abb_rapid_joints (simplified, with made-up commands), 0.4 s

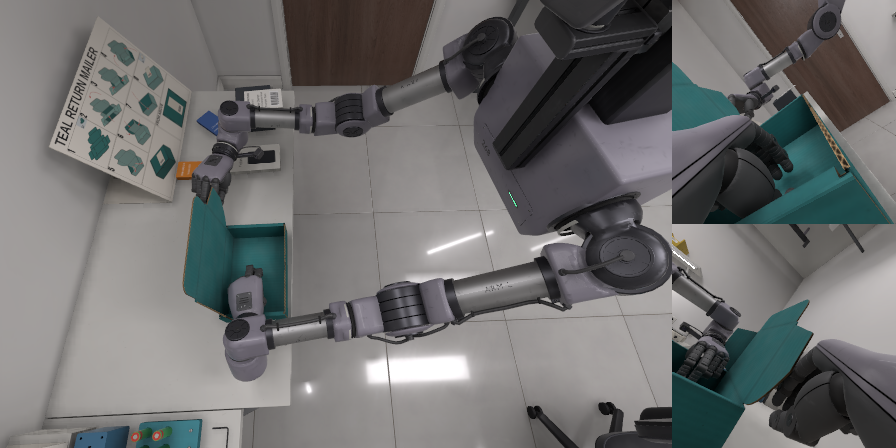R joints 43 16 53 99 -74 -78, 684 -175 896, 32 73 -61, 32 53 79, 5, tips 15 37 124, 21 57 125, 5 56 125, -11 40 66, -27 38 60. L joints 53 -5 39 60 -91 -88, 619 21 818, -3 -43 -90, 6 90 -43, 21, tips 17 -33 120, 22 -69 126, 5 -70 125, -11 -40 66, -27 -38 60. Torso joints 382. Base. Camera 504 262 1667, -13 -39 -91, -97 25 3
T_ROB_R: MoveAbsJ [43.4,15.9,52.8,98.6,-73.6,-78.5], v10, fine, tool0;
T_ROB_R: g_MoveTo 4.6;
T_ROB_R: Set_thumb [15.2,36.9,124.4];
T_ROB_R: Set_index [21.3,56.6,125.1];
T_ROB_R: Set_middle [5.0,56.4,125.4];
T_ROB_R: Set_ring [-11.3,40.1,66.2];
T_ROB_R: Set_little [-27.1,37.7,59.7];
T_ROB_L: MoveAbsJ [53.0,-5.2,39.1,59.6,-91.0,-87.9], v10, fine, tool0;
T_ROB_L: g_MoveTo 21.1;
T_ROB_L: Set_thumb [16.9,-33.5,120.0];
T_ROB_L: Set_index [22.5,-69.4,125.6];
T_ROB_L: Set_middle [5.0,-69.7,125.3];
T_ROB_L: Set_ring [-11.3,-39.8,66.3];
T_ROB_L: Set_little [-27.0,-37.5,59.8];
Set_torso [381.7];
Set_base [0.0,0.0,0.0];

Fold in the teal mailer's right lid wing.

T_ROB_R: MoveAbsJ [29.5,16.6,76.8,95.2,-64.1,-68.8], v300, fine, tool0;
T_ROB_R: g_MoveTo 4.8;
T_ROB_R: Set_thumb [15.3,37.3,124.6];
T_ROB_R: Set_index [21.2,56.8,125.2];
T_ROB_R: Set_middle [5.0,56.7,125.8];
T_ROB_R: Set_ring [-11.3,40.1,66.3];
T_ROB_R: Set_little [-27.1,37.7,59.8];
T_ROB_L: MoveAbsJ [51.6,-5.5,38.3,59.9,-89.9,-89.5], v30, fine, tool0;
T_ROB_L: g_MoveTo 59.1;
T_ROB_L: Set_thumb [4.8,5.2,122.2];
T_ROB_L: Set_index [22.5,-68.7,125.6];
T_ROB_L: Set_middle [5.0,-69.7,125.4];
T_ROB_L: Set_ring [-11.3,-39.8,66.4];
Set_torso [380.4];
Set_base [0.2,0.0,0.0];
